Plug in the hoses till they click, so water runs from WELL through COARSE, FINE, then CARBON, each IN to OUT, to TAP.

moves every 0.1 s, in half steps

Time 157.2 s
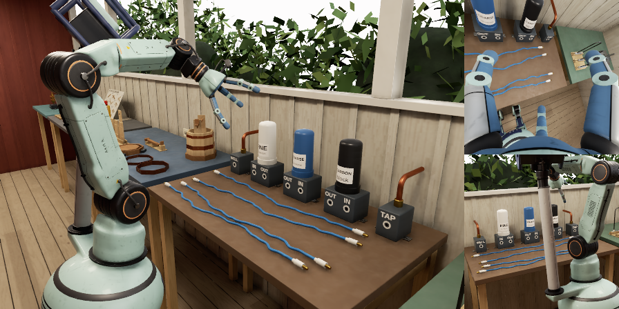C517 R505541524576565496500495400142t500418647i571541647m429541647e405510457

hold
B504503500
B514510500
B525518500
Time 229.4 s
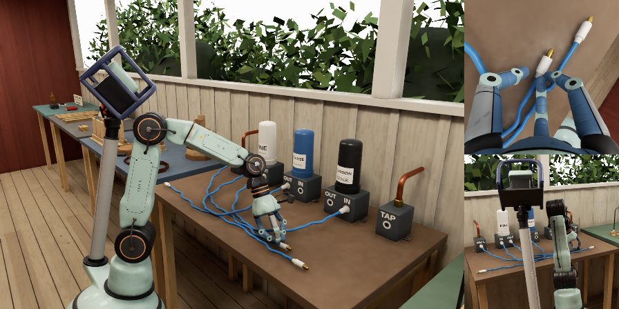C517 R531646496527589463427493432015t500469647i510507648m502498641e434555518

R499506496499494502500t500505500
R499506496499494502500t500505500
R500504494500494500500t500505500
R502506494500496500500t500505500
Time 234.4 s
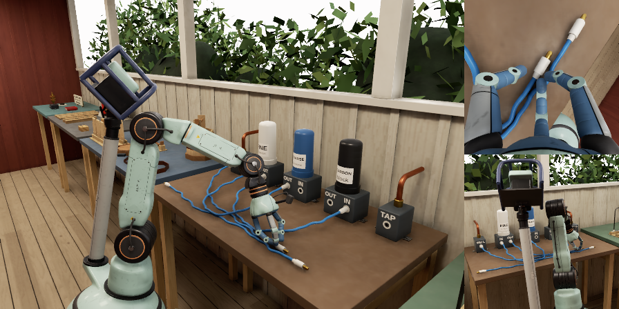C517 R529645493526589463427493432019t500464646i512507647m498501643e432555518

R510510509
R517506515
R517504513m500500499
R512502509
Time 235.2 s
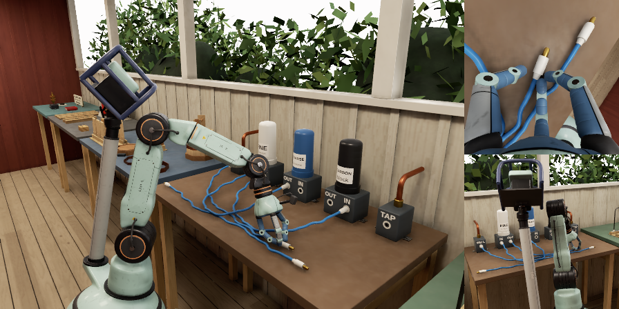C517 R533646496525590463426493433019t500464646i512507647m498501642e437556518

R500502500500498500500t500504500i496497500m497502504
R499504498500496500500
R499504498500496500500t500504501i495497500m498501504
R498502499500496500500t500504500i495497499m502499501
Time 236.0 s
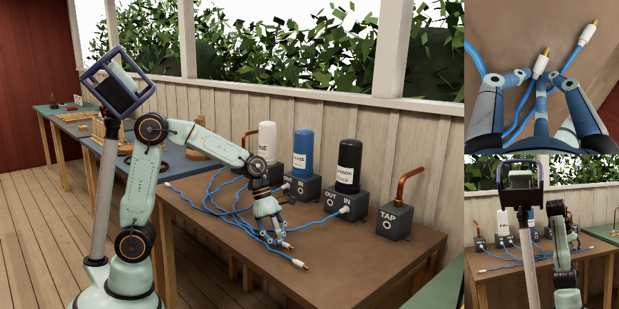C517 R532647495527589465430493429011t500473647i508503648m496501648e435556518

Rt500505500m501501499
Rt500505500
R499508498499500502500t500505500
Rt500506500
Rt500508497i488493493m512494493
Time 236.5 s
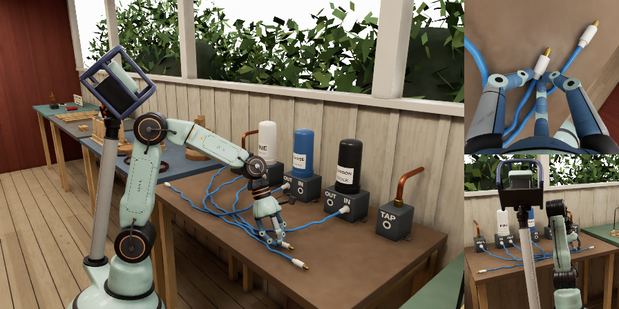C517 R532647495528590465431494428009t500477647i508505648m495503647e435556518

Rt500523488i470483476m529484475
Rt500536476i458476454m541477453
Rt500538473i458476448m543476446
R498506499i459477449
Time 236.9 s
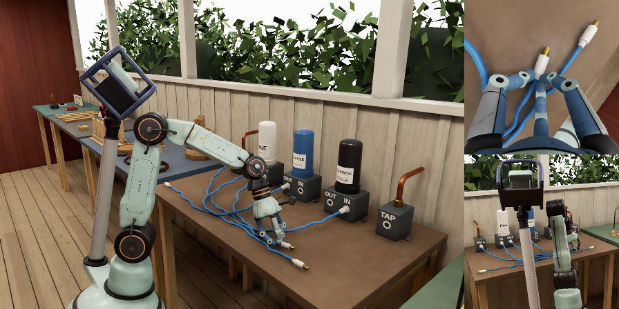C517 R532647495528590465431494428004t500480646i504501646m496500646e435556518

R498498499i459478450
R498476499499496502500
R499446504500492500500t500536475i460478452m542478449
R501412513500486500500t500531480i464481462m539480459
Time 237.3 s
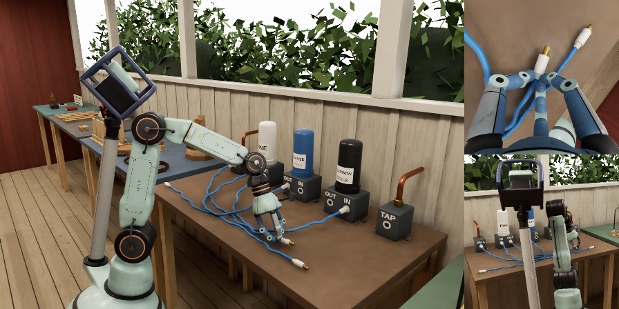C517 R532642496528590466433493426003t500480646i504501645m496500646e432555518

R505400528500476500500t500527484i468483469m535482466
R508426548498460499500t500531481i464481463m538480460
R510454565498446499500t500534477i462479456m541479453
R512474578498442499500t500537474i459478450m543477447
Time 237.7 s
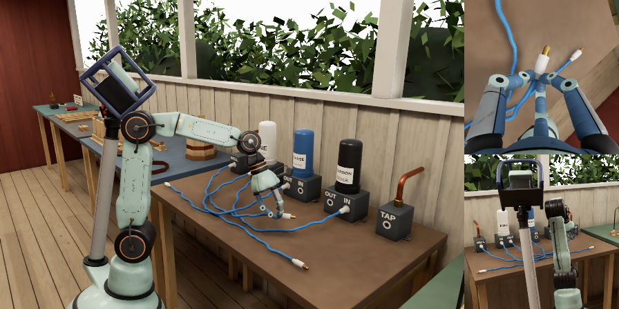C517 R534625505537589474456492411003t500480646i504501646m496500646e425554517

R516486587500440500500
R517492592501440498500
R517498592501442498500
R519504600500440500500
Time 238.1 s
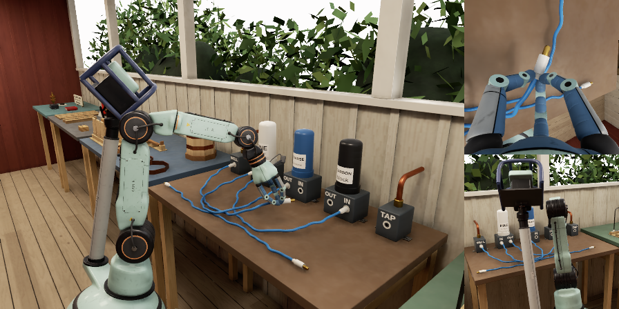C517 R537623525546589492498491400003t500480646i504501645m496500646e424554516

R520512605501442502500
R521520607501442504500
R522526603501442502500
R525532594501448502500
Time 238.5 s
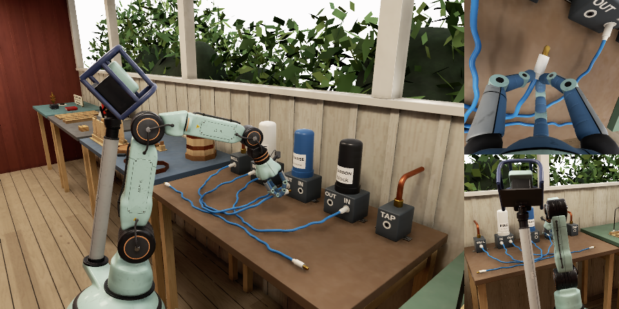C517 R542627548543590510540491409003t500480646i504501645m496500646e432555517

R531540579501458502500
R538550560501472502500
R541548542502484501500
R538532529
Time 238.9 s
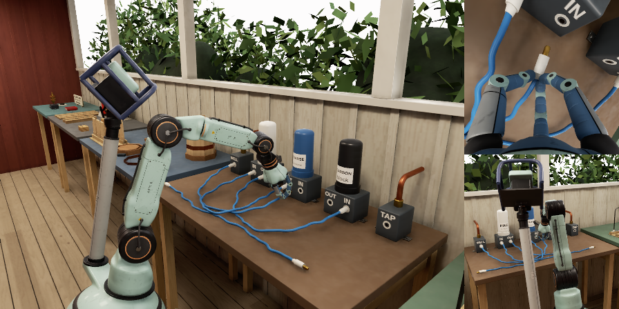C517 R548635561539590519559492420003t500480646i504501645m496500646e445559521

R526512519t500536475i460479453m543478449
R515502512t500531480i464481462m539480459
R509500506t500532479i463480460m540480457
Rt500536475i461479453m542478450
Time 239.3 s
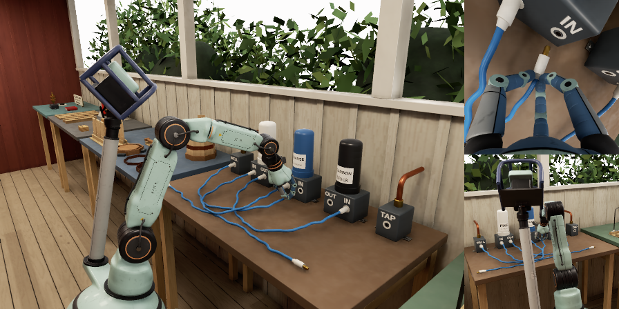C517 R553638565539590520560492421003t500480646i504501645m496500646e449561523

Ri460479452m543478449
Rt500532480i464481462m539480459
Rt500527484i468483469m535482466
R499500502
R503498505500506500500t500528484
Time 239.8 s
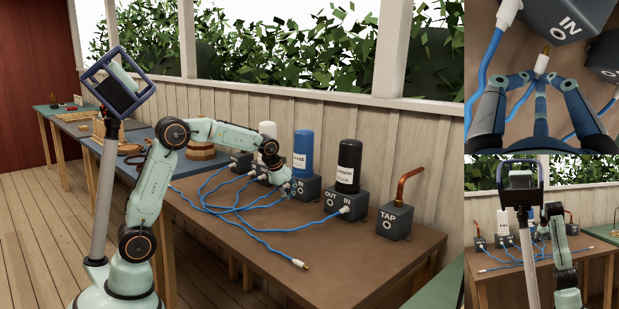C517 R553638565539590521560492421004t500480646i504501645m495500646e450561523

R507496506499510502500
R511496507498514501500t500531481i464481463m539480460
R512496509498514501500t500530482i466482466m537481463
R513498512t500533479i463480460m540480457
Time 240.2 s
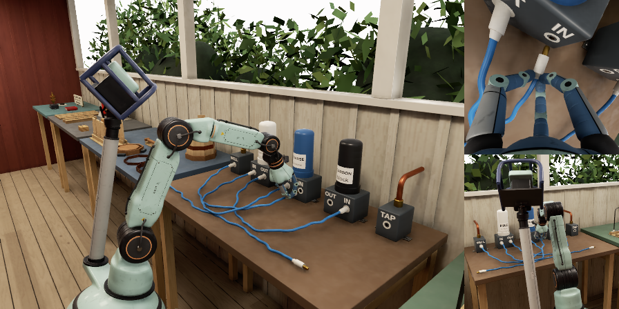C517 R555637566540590516553492416004t500480646i504501645m495500646e452562524

R515498512499504502500t500529482i466482466m537481463
R517500513t500528484i468483469m535482466
R519500515500500500500
R519500515
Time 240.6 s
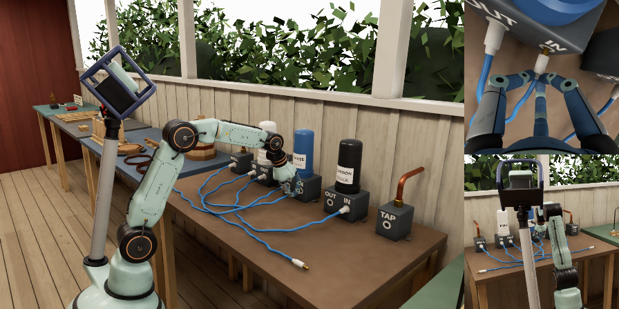C517 R559637569539591515551492414004t500480646i504501645m495500646e456564526

R521500516t500531481i465481463m539480460
R522502518t500534477i462480457m541479453
R524500519t500537473i460478450m543477446
Ri460478451
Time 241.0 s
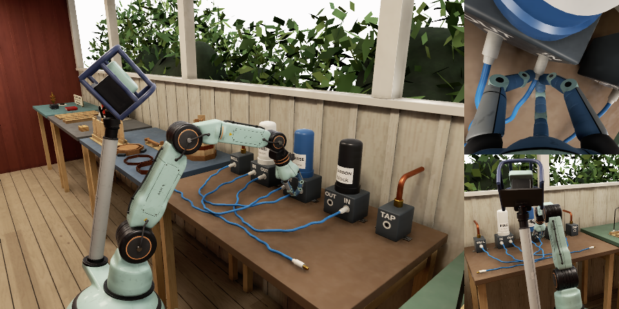C517 R561637571538591514552492415003t500480646i503501645m495500647e459566528

hold
Rt500537474
hold
R514504510
R509504506
R504502501
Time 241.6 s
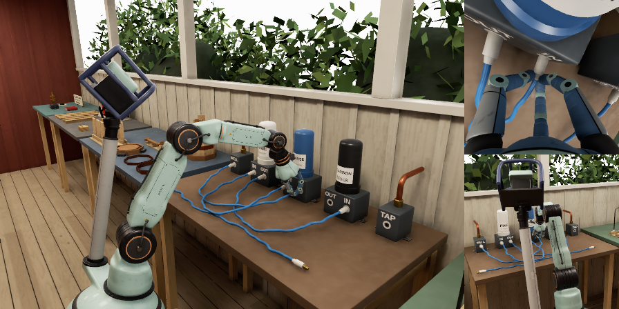C517 R561637571538591515552492415003t500480646i503501645m495500646e459566528

R501502498
R497502497
hold
Rt500534477i463480458m542479453
